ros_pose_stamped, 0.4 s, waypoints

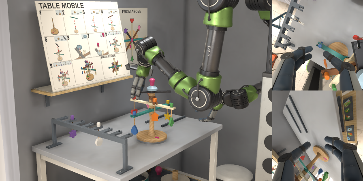R 327 -140 870, 70 3 -72, -70 26 -67, 37, tips 0 -28 145, 12 27 147, -12 26 147. L 477 181 1009, 16 21 -97, 38 -92 -14, 28, tips 0 23 146, 12 -22 146, -12 -22 147. Base. Camera -534 1478 1405, 60 -77 -22, -79 -62 0
right_pose: {position: {x: 0.3265, y: -0.1399, z: 0.8704}, orientation: {x: -0.568, y: 0.732, z: -0.216, w: 0.307}}
right_gripper: {position: 0.0370}
right_thumb: {thumb_x: 0.0000, thumb_y: -0.0275, thumb_z: 0.1454}
right_index: {index_x: 0.0115, index_y: 0.0267, index_z: 0.1467}
right_middle: {middle_x: -0.0115, middle_y: 0.0265, middle_z: 0.1466}
left_pose: {position: {x: 0.4768, y: 0.1810, z: 1.0087}, orientation: {x: -0.974, y: -0.186, z: -0.097, w: 0.089}}
left_gripper: {position: 0.0279}
left_thumb: {thumb_x: 0.0000, thumb_y: 0.0232, thumb_z: 0.1457}
left_index: {index_x: 0.0115, index_y: -0.0216, index_z: 0.1463}
left_middle: {middle_x: -0.0115, middle_y: -0.0220, middle_z: 0.1466}
base: {forward: 0.0000, left: 0.0000, turn_left: 0.000}

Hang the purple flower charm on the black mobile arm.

right_pose: {position: {x: 0.3266, y: -0.1400, z: 0.8703}, orientation: {x: -0.568, y: 0.732, z: -0.216, w: 0.307}}
right_thumb: {thumb_x: 0.0000, thumb_y: -0.0279, thumb_z: 0.1453}
right_index: {index_x: 0.0115, index_y: 0.0274, index_z: 0.1468}
right_middle: {middle_x: -0.0115, middle_y: 0.0263, middle_z: 0.1466}
left_pose: {position: {x: 0.5992, y: 0.2789, z: 0.9873}, orientation: {x: -0.948, y: -0.024, z: -0.280, w: 0.150}}
left_gripper: {position: 0.0285}
left_thumb: {thumb_x: 0.0000, thumb_y: 0.0236, thumb_z: 0.1456}
left_index: {index_x: 0.0115, index_y: -0.0214, index_z: 0.1464}
left_middle: {middle_x: -0.0115, middle_y: -0.0221, middle_z: 0.1465}
